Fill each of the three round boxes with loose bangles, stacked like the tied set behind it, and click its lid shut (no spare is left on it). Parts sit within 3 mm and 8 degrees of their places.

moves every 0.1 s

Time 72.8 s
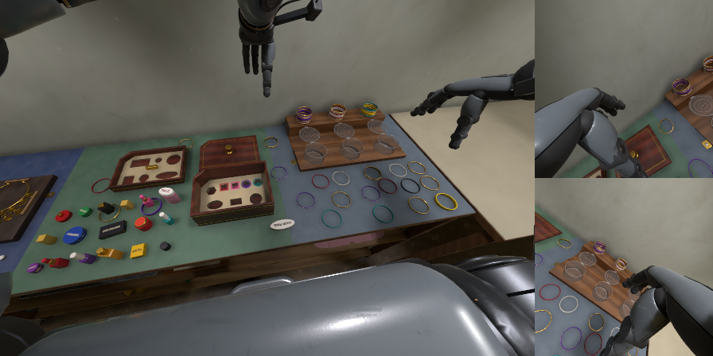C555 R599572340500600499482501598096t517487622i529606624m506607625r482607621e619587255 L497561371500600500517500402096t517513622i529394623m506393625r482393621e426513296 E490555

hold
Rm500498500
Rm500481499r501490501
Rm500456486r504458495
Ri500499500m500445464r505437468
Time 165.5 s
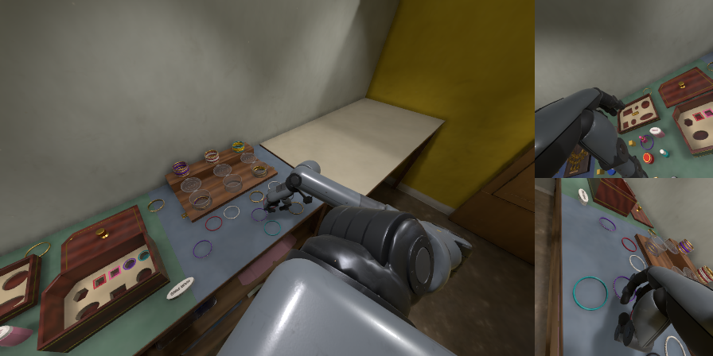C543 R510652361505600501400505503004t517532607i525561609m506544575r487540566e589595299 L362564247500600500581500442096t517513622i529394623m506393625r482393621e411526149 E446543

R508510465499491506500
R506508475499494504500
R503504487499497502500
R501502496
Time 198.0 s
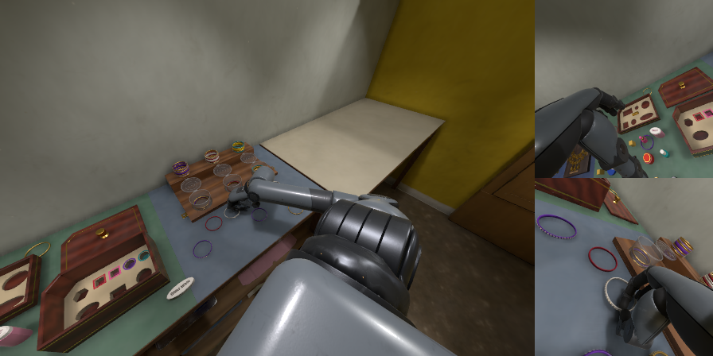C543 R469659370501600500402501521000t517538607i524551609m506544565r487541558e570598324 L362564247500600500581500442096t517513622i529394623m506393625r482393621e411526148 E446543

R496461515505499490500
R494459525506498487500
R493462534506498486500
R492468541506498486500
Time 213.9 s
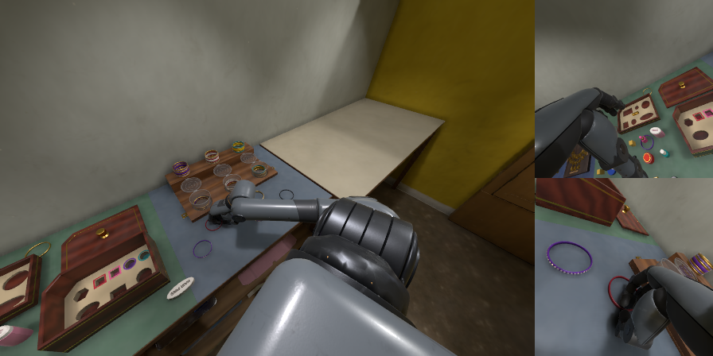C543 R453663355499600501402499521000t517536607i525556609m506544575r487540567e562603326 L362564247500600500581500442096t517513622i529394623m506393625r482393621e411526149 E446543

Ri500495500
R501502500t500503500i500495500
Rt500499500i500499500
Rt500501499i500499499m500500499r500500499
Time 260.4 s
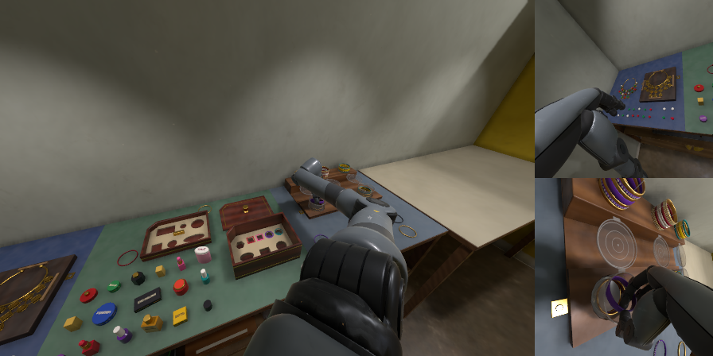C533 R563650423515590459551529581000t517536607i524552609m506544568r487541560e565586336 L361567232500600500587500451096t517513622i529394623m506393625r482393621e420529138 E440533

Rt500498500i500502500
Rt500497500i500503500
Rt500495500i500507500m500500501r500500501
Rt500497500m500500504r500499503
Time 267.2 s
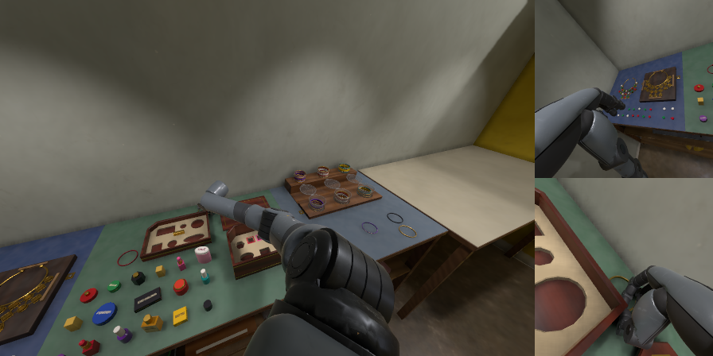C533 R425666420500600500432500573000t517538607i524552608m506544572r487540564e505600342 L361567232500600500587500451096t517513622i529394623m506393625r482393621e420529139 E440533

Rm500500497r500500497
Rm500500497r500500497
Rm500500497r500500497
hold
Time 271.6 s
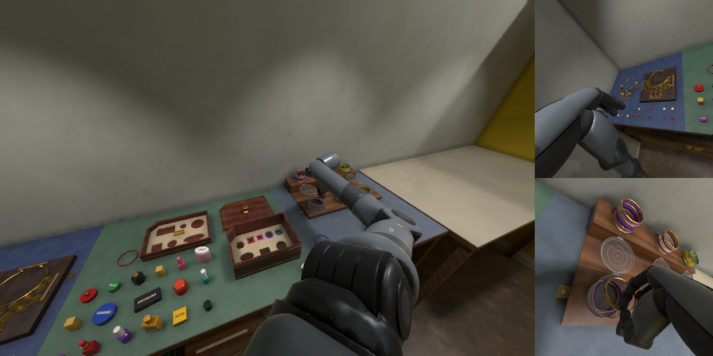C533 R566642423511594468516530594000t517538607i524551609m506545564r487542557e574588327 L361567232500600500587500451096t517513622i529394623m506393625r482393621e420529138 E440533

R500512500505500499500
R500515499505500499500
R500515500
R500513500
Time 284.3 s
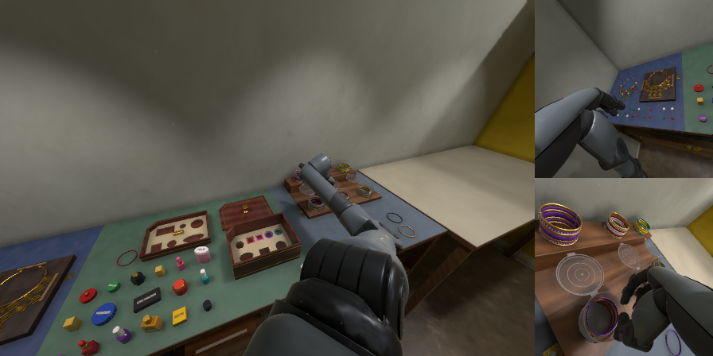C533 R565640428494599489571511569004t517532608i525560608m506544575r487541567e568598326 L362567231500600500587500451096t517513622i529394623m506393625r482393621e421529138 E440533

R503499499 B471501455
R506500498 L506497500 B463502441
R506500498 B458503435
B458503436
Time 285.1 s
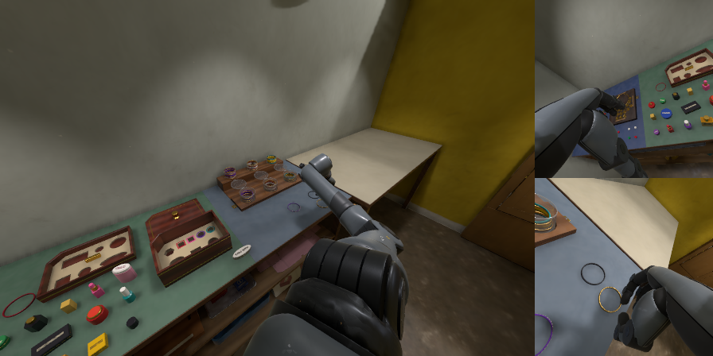C533 R565640428493599490571512569004t518532608i525560608m506544575r487541567e566598327 L361567232500600500587500451096t517513622i529394623m506393625r482393621e418529139 E440533

R494500502 L496502500
hold
hold
hold
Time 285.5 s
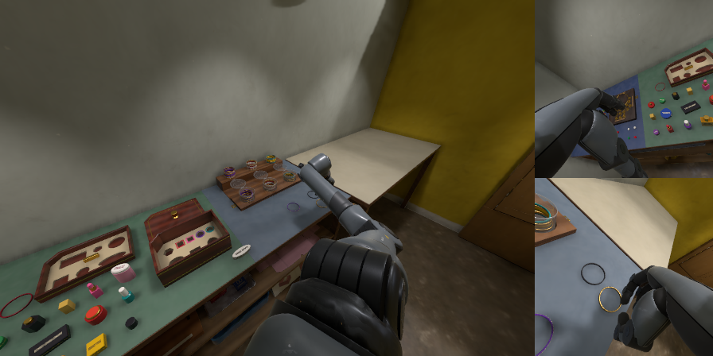C533 R565640428494599490571511569004t518532608i525560608m506544575r487541567e568598326 L362567232500600500587500451096t517513622i529394623m506393625r482393621e421529138 E440533

hold
hold
hold
hold
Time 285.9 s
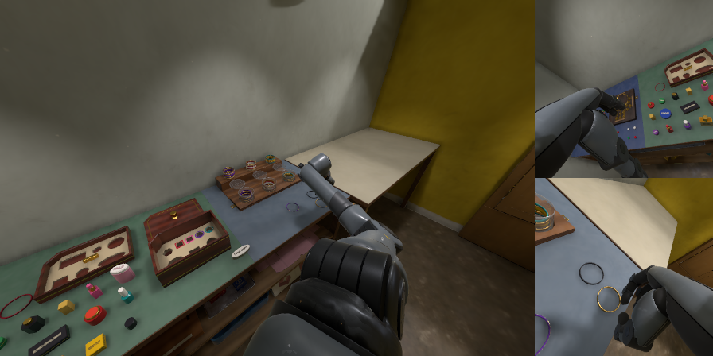C533 R564640428494599490571512569004t518532608i525560608m506544575r487541567e567598327 L361567232500600500587500451096t517513622i529394623m506393625r482393621e420529138 E440533

hold
R502506501501502499500
R503513502502505499500
R504519504503508498500
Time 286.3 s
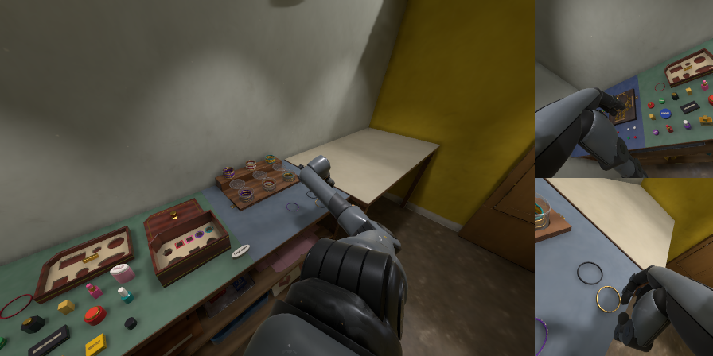C533 R565643429495599491574510567004t518532608i525560608m506544575r487541567e566599327 L361567232500600500587500451096t517513622i529394623m506393625r482393621e420529138 E440533

R504523505504509497500
R505525505504510497500
R505525505504510497500
R504521504504508498500
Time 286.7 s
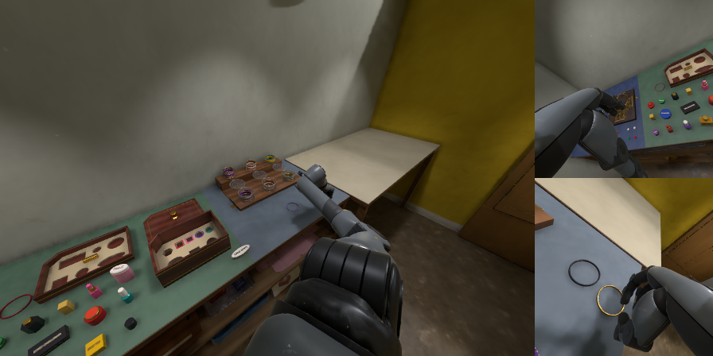C533 R567653431498600497583503556004t518532608i525560608m506544575r487541567e561602328 L361567232500600500587500451096t517513622i529394623m506393625r482393621e420529138 E440533

R503515503503506498500
R502508501
hold
hold
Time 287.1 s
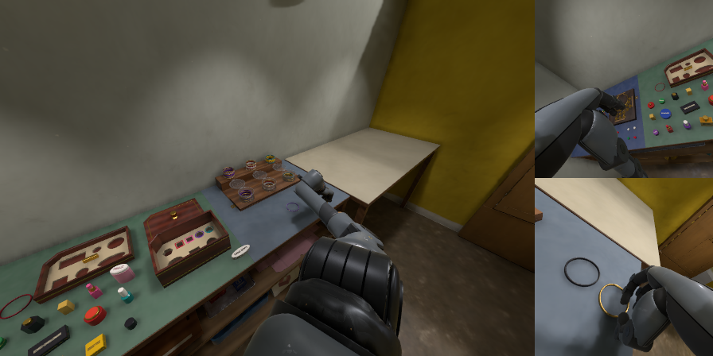C533 R568658432500600500586500552004t518532608i525560608m506544575r487541567e559603329 L361567232500600500587500451096t517513622i529394623m506393625r482393621e420529138 E440533

hold
R499502500
R497506500
R496510500
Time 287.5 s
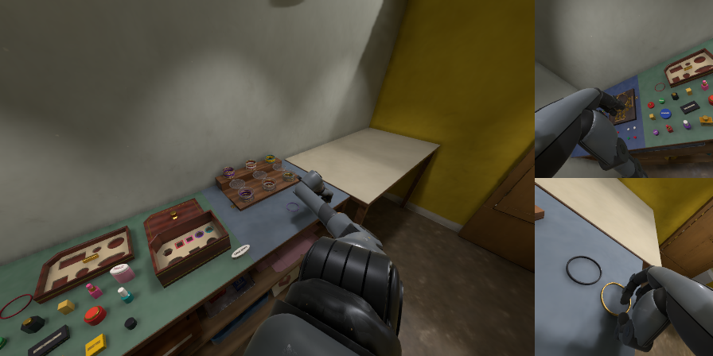C533 R567659432500600500586500552004t518532608i525560608m506544575r487541567e559603329 L361567232500600500587500451096t517513622i529394623m506393625r482393621e420529138 E440533

R497514500
R499515500
R500513500
R500509500
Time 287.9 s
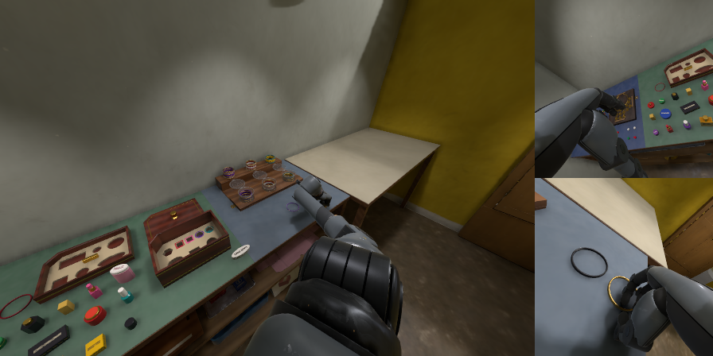C533 R567665432500600500586500552004t518532608i525560608m506544575r487541567e556605329 L361567232500600500587500451096t517513622i529394623m506393625r482393621e420529138 E440533

R500505500
R500504499t500505500i500496501
R501503500t500504500
R501502500i500495500
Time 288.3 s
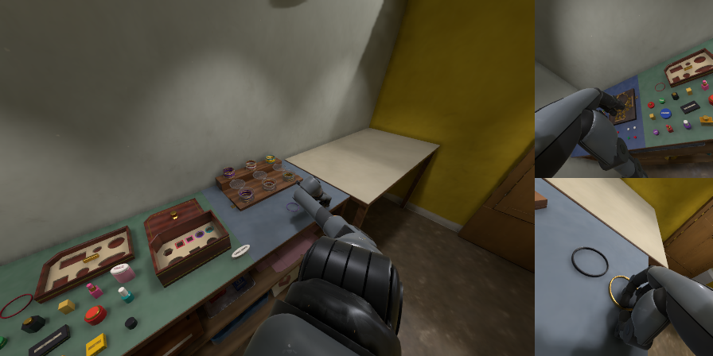C533 R567666432500600500586500552000t518536607i525557609m506544575r487541567e556605330 L362567232500600500587500451096t517513622i529394623m506393625r482393621e420529139 E440533

Rt500503500i500495500
Ri500495500
Rt500503500i500496500
Rt500499500i500501500
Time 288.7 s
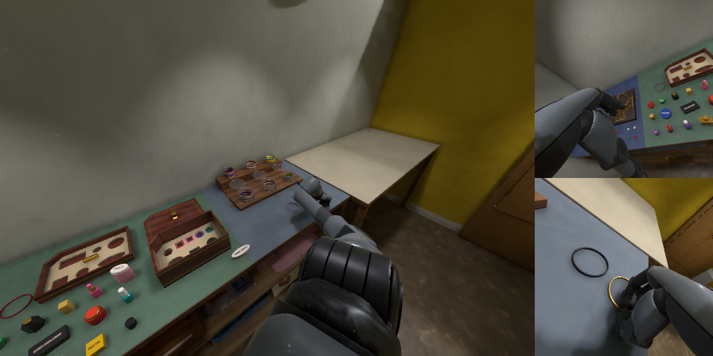C533 R567666432500600500586500552000t518538607i524553609m506544575r487541567e556605329 L361567232500600500587500451096t517513622i529394623m506393625r482393621e420529139 E440533

Rt500501499i500499499m500500499r500500499
Rt501503498i500496497m500500497r500500497
hold
Rt501504499m500500497r500500497
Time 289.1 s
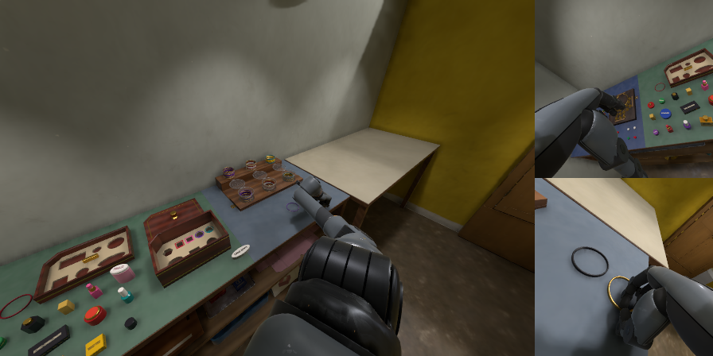C533 R567666432500600500586500552000t518538606i524552608m506544572r487541564e556605329 L361567232500600500587500451096t517513622i529394623m506393625r482393621e420529138 E440533

R500502499t500504499m500500497r500500497
Rm500500497r500500497
Rm500500497r500500497
hold
Rm500500497r500501497
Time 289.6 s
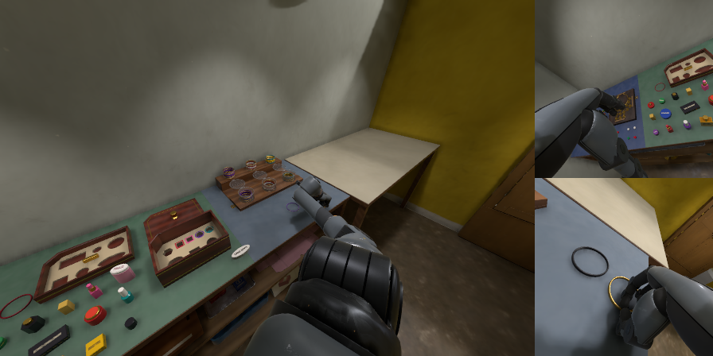C533 R567666432500600500586500552000t517538607i524553608m506544568r487541560e556605329 L361567232500600500587500451096t517513622i529394623m506393625r482393621e420529139 E440533

hold
R499497500m500500497r500501498
R498488499
R493476500500499500500i500495498m500501498r500501499
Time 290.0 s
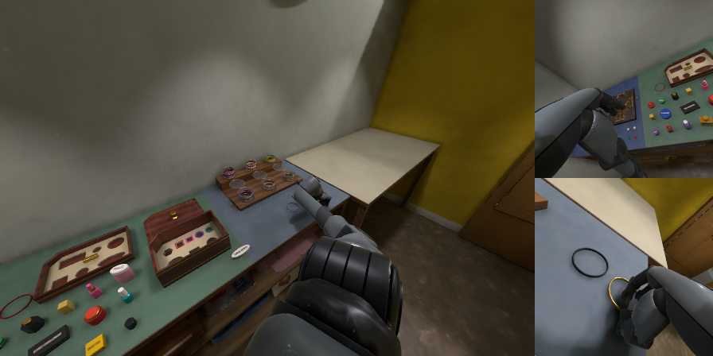C533 R566664432500600500586500552000t517538607i524552608m506544565r487542558e557605329 L361567232500600500587500451096t517513622i529394623m506393625r482393621e420529138 E440533

R484468499499495501500
R475465499498492501500
R466465499498491500500t502505498
R460469499498491501500
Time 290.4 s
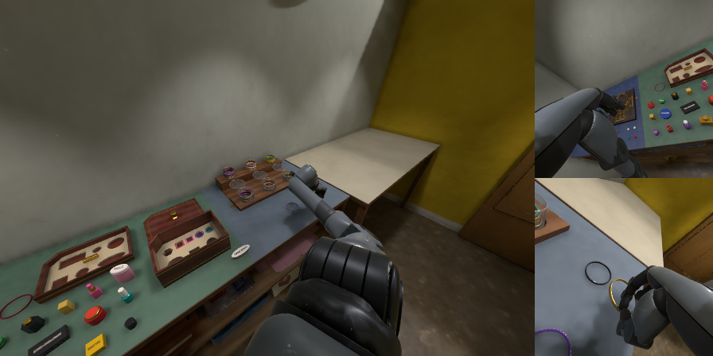C533 R556649431499600498580501560000t517538607i524552608m506545564r486543557e559603329 L361567232500600500587500451096t517513622i529394623m506393625r482393621e420529139 E440533

R456473499498491501500
R455476499498491501500e493495510
R454479499498491501500
R453480498498491501500
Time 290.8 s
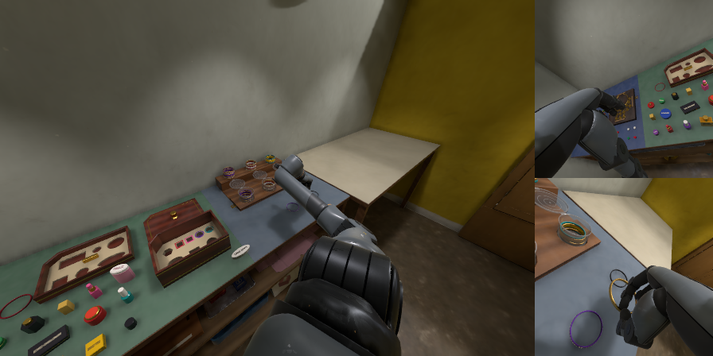C533 R536639431499600495571504570000t517538607i524552608m506545564r486543557e556602332 L361567232500600500587500451096t517513622i529394623m506393625r482393621e420529138 E440533

R452482498497491501500
R452483499497490501500
R452483499498490501500
R454485499498491501500
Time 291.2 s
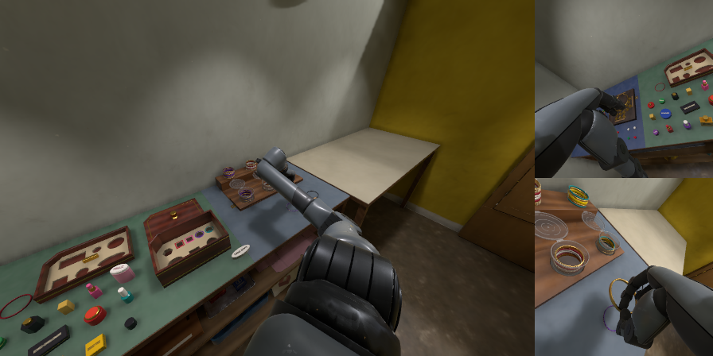C533 R515631429499600492560507579000t517538607i524552608m506545564r486543557e548600338 L361567232500600500587500451096t517513622i529394623m506393625r482393621e420529138 E440533

R457487499498492501500
R463489499499493501500e484494510
R472491499499495501500e489494508
R483494499499497501500
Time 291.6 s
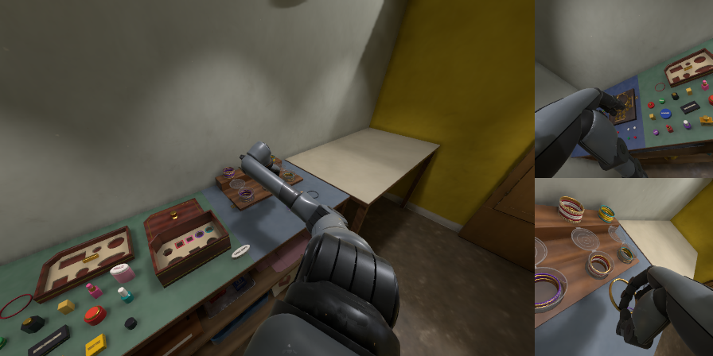C533 R499626429499599489552510585000t517538607i524552608m506545564r486543557e540598342 L362567232500600500587500451096t517513622i529394623m506393625r482393621e420529138 E440533

R493498500
hold
R500500500
hold
B500500502
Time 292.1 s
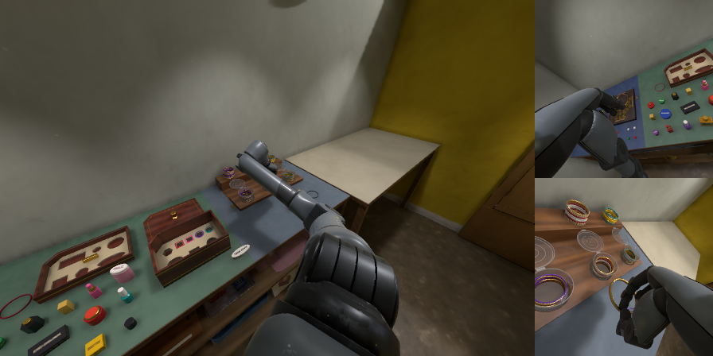C533 R497625429498599489551510586000t517538607i524552608m506545564r486543557e539598343 L361567232500600500587500451096t517513622i529394623m506393625r482393621e420529138 E440533

B500500506
B500500512
B500500518
B500500524
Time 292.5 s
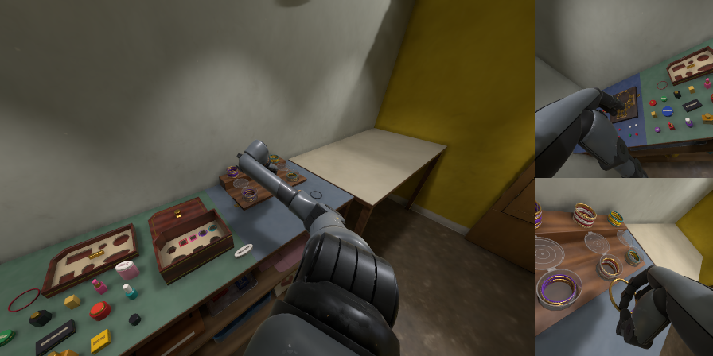C533 R497626429498599489551511586000t517538607i524552608m506545564r486543557e539598342 L361567232500600500587500451096t517513622i529394623m506393625r482393621e420529138 E440533

R499499499 B500500530
L500500498 B500500535
R499500500 B500500540
R499500500 B500500544
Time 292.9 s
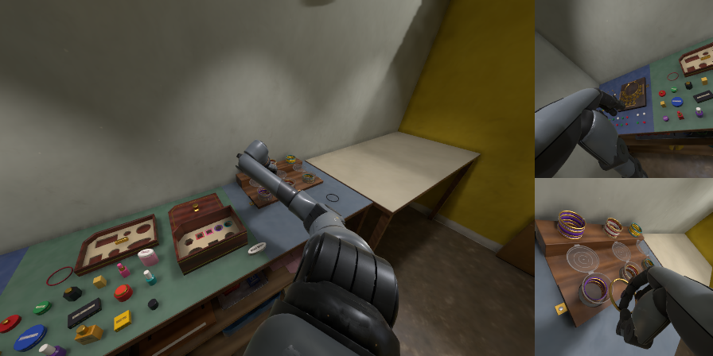C533 R497625429498599489551511586000t517538607i524552608m506545564r486543557e539598343 L361567231500600500587500451096t517513622i529394623m506393625r482393621e420529138 E440533

B500500549
B500500554
B500500559
R499499499 L500500499 B500500563
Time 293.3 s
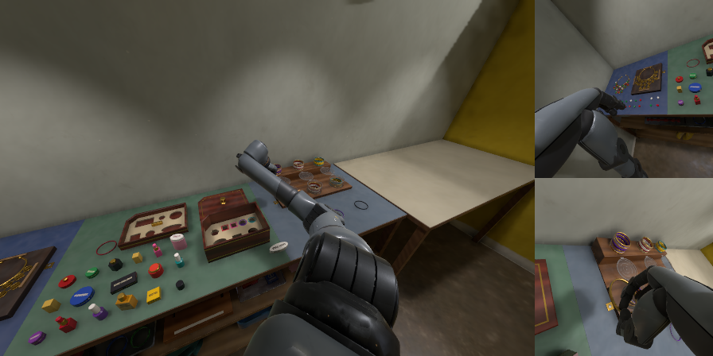C533 R496626429498599489551511586000t517538607i524552608m506545564r486543557e539598343 L362567231500600500587500451096t517513622i529394623m506393625r482393621e420529138 E440533

B500500567
L500500499 B500500571
B500500574
B500500577
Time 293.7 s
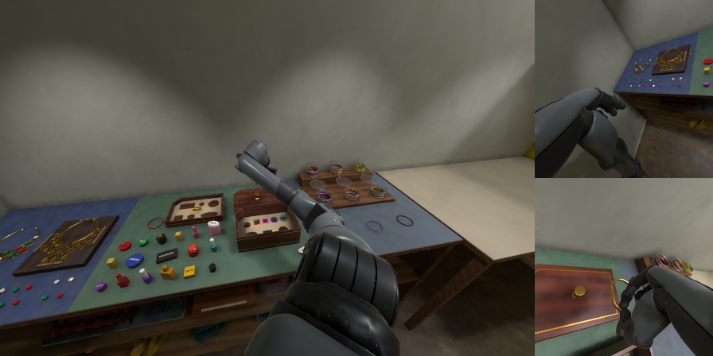C533 R496625429498599489551511586000t517538607i524552608m506545564r486543557e539598343 L361567231500600500587500451096t517513622i529394623m506393625r482393621e420529138 E440533

R500500500 B500500579
B500500582
L500500499 B500500584
B500500585
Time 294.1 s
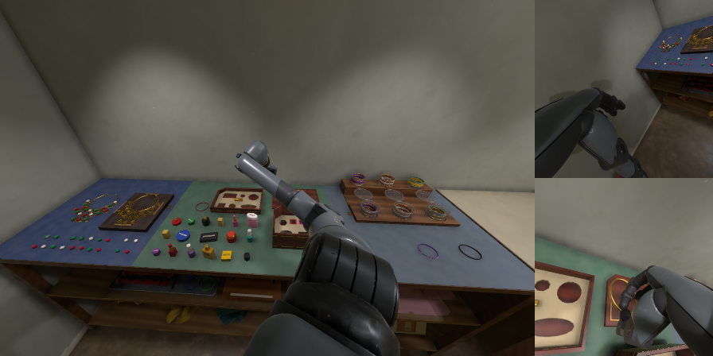C533 R496626429498599489551511586000t517538607i524552608m506545564r486543557e538598343 L361567231500600500587500451096t517513622i529394623m506393625r482393621e420529138 E440533

R500499499501499500500 B500500586
B500500587
R500500500500500500500 B500500586
R500500500 B500500586
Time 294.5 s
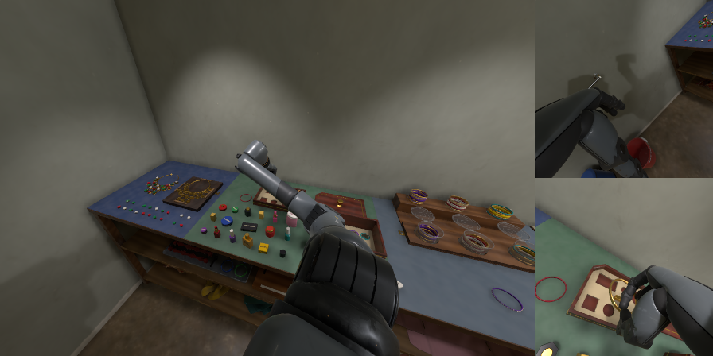C533 R496625429498599489550510586000t517538607i524552608m506545564r486543557e539598343 L361567231500600500587500451096t517513622i529394623m506393625r482393621e420529138 E440533

B500500586
B501500585
B501500583
B500500580
